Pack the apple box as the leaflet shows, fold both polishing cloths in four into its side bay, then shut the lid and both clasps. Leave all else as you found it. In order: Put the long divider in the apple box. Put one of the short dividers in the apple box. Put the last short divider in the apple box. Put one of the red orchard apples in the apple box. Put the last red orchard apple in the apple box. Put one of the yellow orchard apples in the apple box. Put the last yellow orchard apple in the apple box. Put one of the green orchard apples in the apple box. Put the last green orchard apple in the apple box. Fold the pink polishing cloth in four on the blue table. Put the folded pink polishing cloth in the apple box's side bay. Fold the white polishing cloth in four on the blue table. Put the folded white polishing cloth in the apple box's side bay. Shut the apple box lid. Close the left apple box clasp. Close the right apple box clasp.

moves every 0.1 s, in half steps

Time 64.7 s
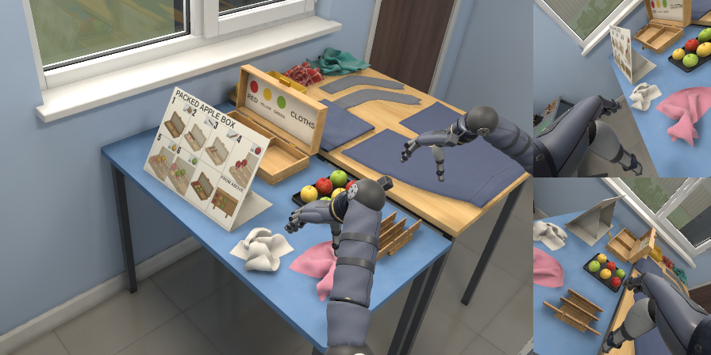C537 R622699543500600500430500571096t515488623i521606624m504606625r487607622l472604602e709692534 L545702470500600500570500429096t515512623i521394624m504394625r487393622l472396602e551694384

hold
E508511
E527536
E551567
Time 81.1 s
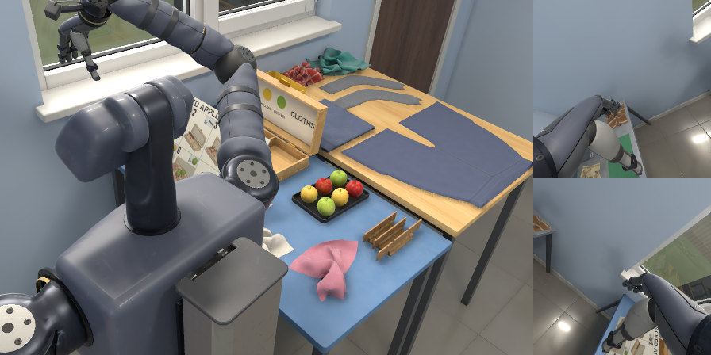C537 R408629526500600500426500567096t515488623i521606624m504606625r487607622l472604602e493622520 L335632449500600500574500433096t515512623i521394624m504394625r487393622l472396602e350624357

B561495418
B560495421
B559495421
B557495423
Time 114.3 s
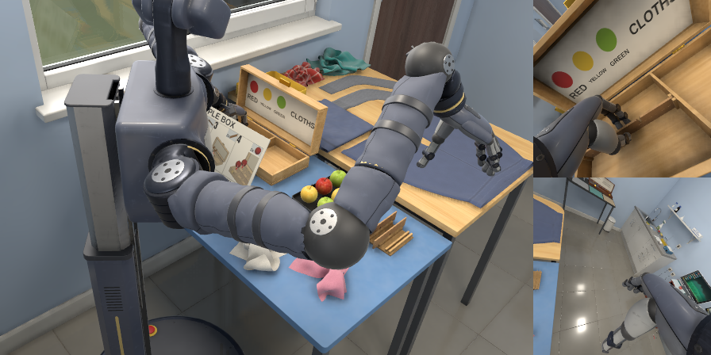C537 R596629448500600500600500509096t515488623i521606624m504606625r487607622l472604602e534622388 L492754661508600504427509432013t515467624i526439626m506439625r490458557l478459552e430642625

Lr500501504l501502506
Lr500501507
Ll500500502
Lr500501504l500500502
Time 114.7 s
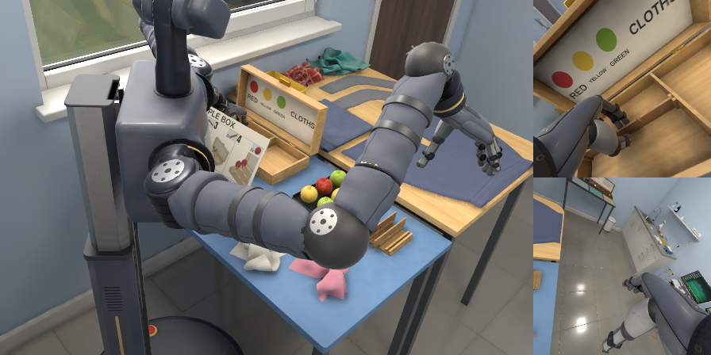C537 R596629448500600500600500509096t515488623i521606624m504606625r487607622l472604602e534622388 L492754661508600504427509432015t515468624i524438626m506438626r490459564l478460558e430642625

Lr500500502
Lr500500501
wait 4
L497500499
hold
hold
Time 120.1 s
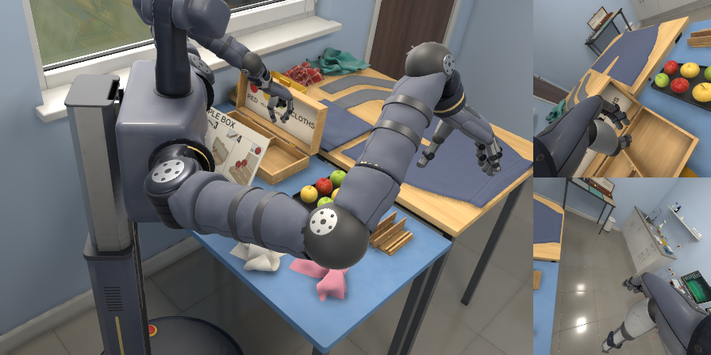C537 R596629448500600500600500509096t515488623i521606624m504606625r487607622l472604602e534622388 L528715623500600500405500470015t515468624i524439626m506438626r490460566l478460559e435629625

L566500435500522500500
L566500435500522500500
L568500432500522500500
L568500432500522500500
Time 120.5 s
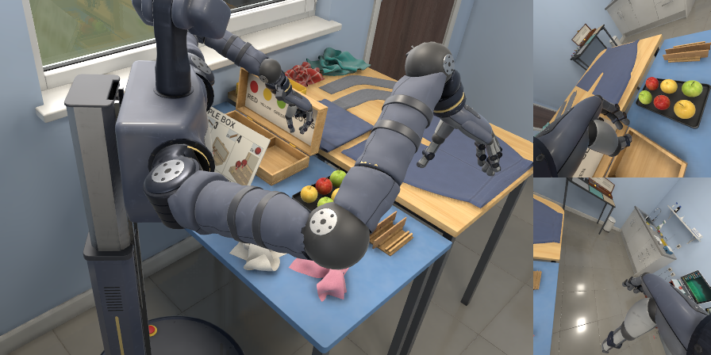C537 R596629448500600500600500509096t515488623i521606624m504606625r487607622l472604602e534622388 L543715608499600501401499487015t515468624i524439626m506438626r490460566l478460559e448638630

L566502435499524498500
L565506437499526498500
L565510442500528500500
L563516444500530500500
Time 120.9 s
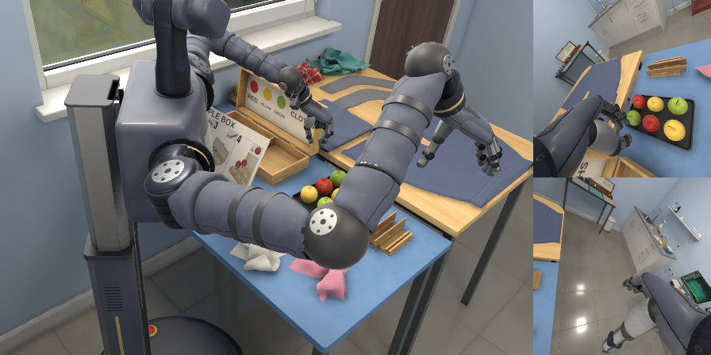C537 R596629448500600500600500509096t515488623i521606624m504606625r487607622l472604602e534622388 L557716595499600501400499506015t515468624i524439626m506438626r490460566l478460559e463650632

L563518444499530498500
L563520444499530498500e574542487
L562518447500532500500e574538483
L562518447500532500500e575534478
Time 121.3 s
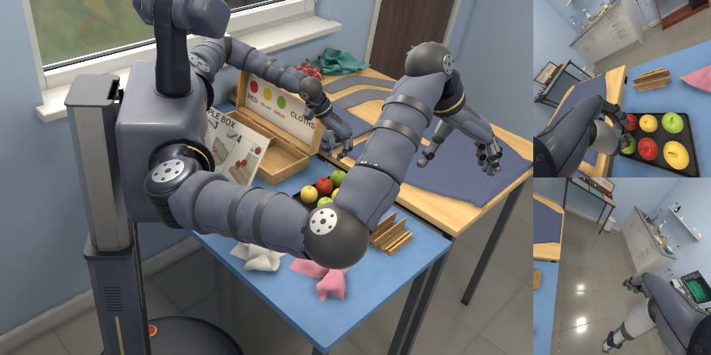C537 R596629448500600500600500509096t515488623i521606624m504606625r487607622l472604602e534622388 L571720583500600501404499529015t515468624i524439626m506438626r490460566l478460559e479660629

L561520445500530500500
L563518444499530498500
L564518446499532498500
L562520447499532498500
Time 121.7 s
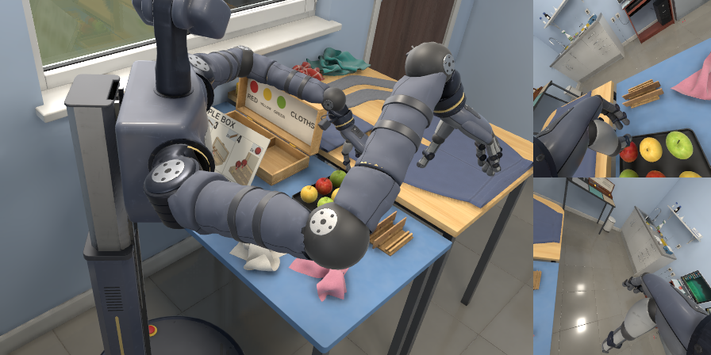C537 R596629448500600500600500509096t515488623i521606624m504606625r487607622l472604602e534622388 L585725571500600500414500551015t515468624i524439626m506438626r490460566l478460559e496667623

L561520445500530500500
L561520445500530500500
L562524447499526498500
L562530447501520497500
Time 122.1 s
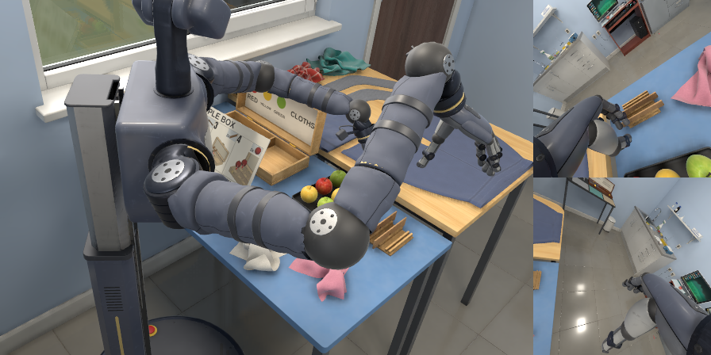C537 R596629448500600500600500509096t515488623i521606624m504606625r487607622l472604602e534622388 L598730559499600500427500568015t515468624i524439626m506438626r490460566l478460559e511673611

L561536445501512497500
L559542444
L558548446
L555546450
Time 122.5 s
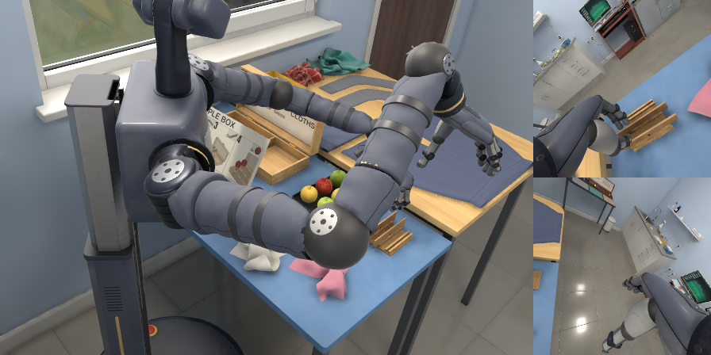C537 R596629448500600500600500509096t515488623i521606624m504606625r487607622l472604602e534622388 L610737549500600500431500572015t515468624i524439626m506438626r490460566l478460559e524678595

L534528469
L511508490
L501500502
hold
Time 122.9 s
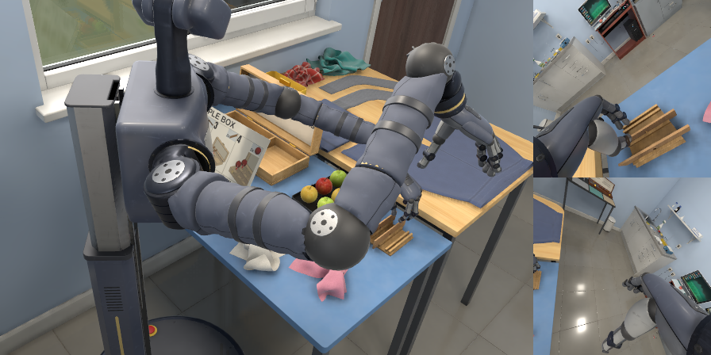C537 R596629448500600500600500509096t515488623i521606624m504606625r487607622l472604602e534622388 L616742543500600500431500572015t515468624i524439626m506438626r490460566l478460559e528680588

L499502503
L502514499
L504526499
L503534501
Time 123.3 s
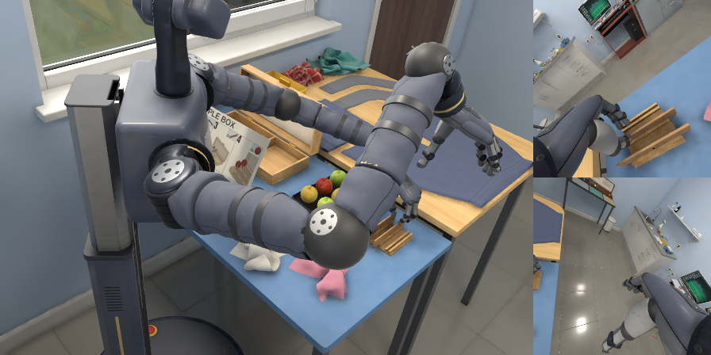C537 R596629448500600500600500509096t515488623i521606624m504606625r487607622l472604602e534622388 L616745543500600500431500572015t515468624i524439626m506438626r490460566l478460559e528681587

L503532503
L501520502
hold
hold
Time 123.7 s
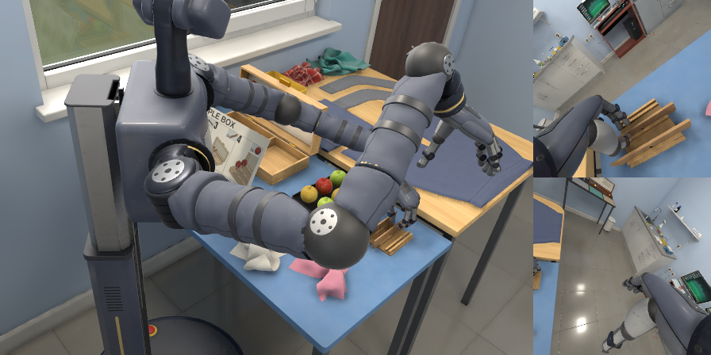C537 R596629448500600500600500509096t515488623i521606624m504606625r487607622l472604602e534622388 L616750544500600500431500572015t515468624i524439626m506438626r490460566l478460559e528683585

hold
L500502500
L500506500
L499510498e503498497
L500512500
